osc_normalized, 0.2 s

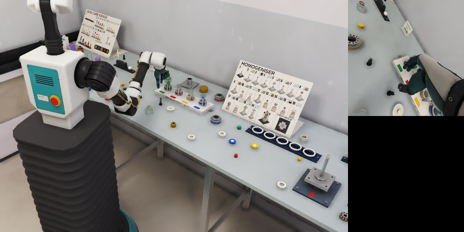R 600 -196 118, 0 -1 -100, 97 23 0, 47, tips 15 16 124, 24 78 126, 7 78 125, -10 40 66, -22 39 60. Base. Camera -993 -837 1017, 79 27 -55, 34 -94 2

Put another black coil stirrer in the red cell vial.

[-0.047, 0.181, -0.017, 0.004, 0.001, 0.377, 0.01, 0.000, 0.000, 0.000, 0.000, 0.000, 0.000, 0.000, 0.000, 0.000, 0.000, 0.000, 0.000, 0.000, 0.000, 0.000, 0.000, 0.000, 0.000]
